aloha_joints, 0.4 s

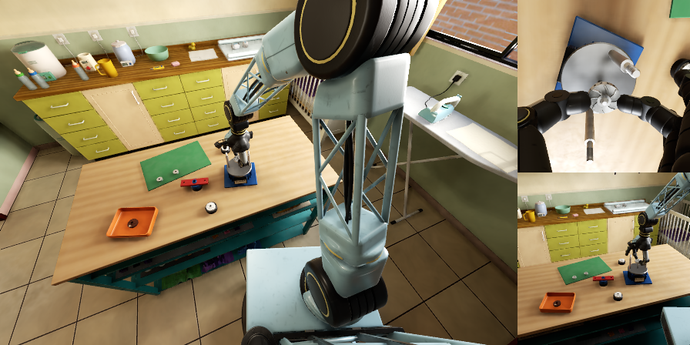R joints -16 23 12 115 -3 36 4, 598 276 137, 7 10 -99, 91 41 11, 30, tips 0 -27 159, 30 95 176, 0 26 159, -30 95 176. Torso joints 521. Camera 14 200 784, 61 -2 -79, -4 -100 0
[-0.271, 0.404, 0.211, 2.009, -0.046, 0.625, 0.067, 0.20, 0.000, -0.027, 0.159, 0.030, 0.095, 0.176, 0.000, 0.026, 0.159, -0.030, 0.095, 0.176, 0.521]

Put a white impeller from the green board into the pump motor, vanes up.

[-0.279, 0.443, 0.203, 2.023, -0.056, 0.572, 0.074, 0.10, 0.000, -0.008, 0.149, 0.030, 0.095, 0.176, 0.000, -0.004, 0.141, -0.030, 0.095, 0.176, 0.521]
